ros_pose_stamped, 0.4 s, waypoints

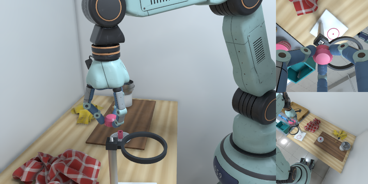R 476 83 282, -1 -1 -100, -99 12 1, 27, tips 0 -20 146, 19 11 146, -19 12 146. Base. Camera 519 531 535, -22 -90 -38, -97 24 0
pose: {position: {x: 0.4761, y: 0.0830, z: 0.2821}, orientation: {x: 0.663, y: -0.749, z: 0.001, w: 0.008}}
gripper: {position: 0.0266}
thumb: {thumb_x: 0.0000, thumb_y: -0.0197, thumb_z: 0.1459}
index: {index_x: 0.0191, index_y: 0.0109, index_z: 0.1457}
middle: {middle_x: -0.0189, middle_y: 0.0117, middle_z: 0.1457}
base: {forward: 0.0000, left: 0.0000, turn_left: 0.000}

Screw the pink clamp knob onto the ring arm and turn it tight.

pose: {position: {x: 0.4795, y: 0.0883, z: 0.2741}, orientation: {x: 0.669, y: -0.743, z: -0.004, w: 0.004}}
gripper: {position: 0.0118}
thumb: {thumb_x: 0.0000, thumb_y: 0.0041, thumb_z: 0.1326}
index: {index_x: -0.0096, index_y: -0.0074, index_z: 0.1256}
middle: {middle_x: 0.0115, middle_y: -0.0048, middle_z: 0.1249}
base: {forward: 0.0002, left: -0.0006, turn_left: 0.000}
